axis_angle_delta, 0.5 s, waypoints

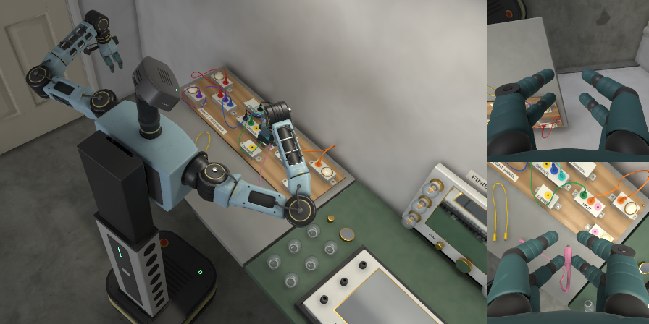R 389 -237 304, 32 17 -93, 45 -89 -1, 22, tips 19 -19 131, 19 19 131, -19 11 129, -19 -11 129. L 336 528 229, 13 -5 -99, 33 95 0, 33, tips 19 25 131, 19 -25 131, -19 -25 131, -19 24 131. Base. Camera -549 -735 1500, 52 33 -79, 62 -78 7

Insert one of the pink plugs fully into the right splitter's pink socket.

right position: 12.3 -4.5 -12.2; rotation: -0.42 0.89 -0.20 26.0; gripper: 2.1; thumb: 0.0 0.1 0.0; index: 0.0 -0.1 0.0; middle: 0.0 -1.7 -0.8; ring: 0.0 1.7 -0.8
left position: 0.0 0.0 0.0; index: 0.0 0.0 0.0; ring: 0.0 0.0 0.0
base: 0.0 0.0 0.0
